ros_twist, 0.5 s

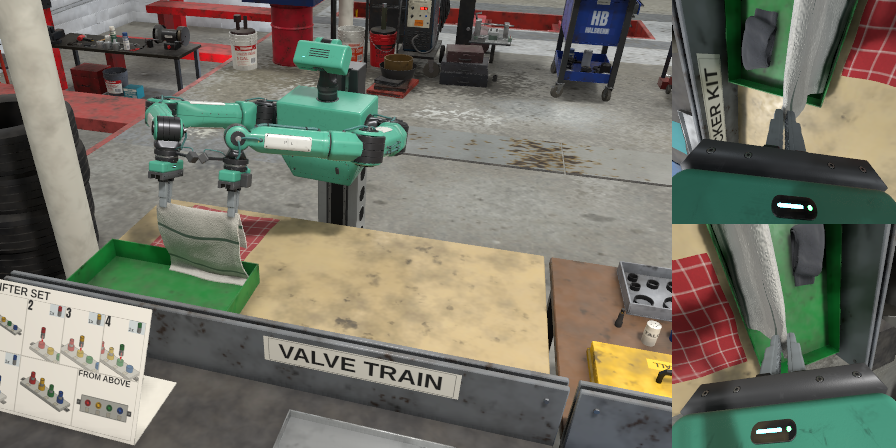R 747 -230 267, 33 3 -94, 94 7 33, 9. L 728 -24 268, 33 3 -94, -94 -7 -33, 4. Base. Camera 1964 732 1094, -80 -29 -52, -35 94 1

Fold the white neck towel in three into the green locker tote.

right_twist: {linear: {x: 0.135, y: 0.011, z: -0.131}, angular: {x: 0.01, y: -0.17, z: -0.01}}
right_gripper: {position: 0.005}
left_twist: {linear: {x: 0.134, y: 0.011, z: -0.130}, angular: {x: 0.02, y: -0.18, z: 0.00}}
left_gripper: {position: 0.000}
cmd_vel: {linear: {x: 0.000, y: 0.000}, angular: {z: 0.000}}
